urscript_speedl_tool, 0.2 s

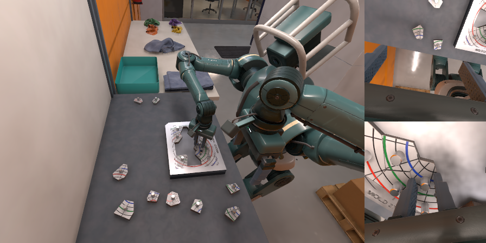R 120 643 555, 0 100 0, -90 0 43, 26. L 183 369 273, 0 100 0, -13 0 99, 110. Base. Camera 693, 4 68 74, 100 -6 0

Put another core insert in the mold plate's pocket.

speedl(in_tool([-0.003, 0.000, -0.052, 0.00, 0.00, 0.00]), a=5) # right
rq_move(195) # right
speedl(in_tool([0.000, 0.000, 0.000, 0.00, 0.00, 0.00]), a=5) # left
rq_move(0) # left
set_base([0.000, 0.000, 0.00])
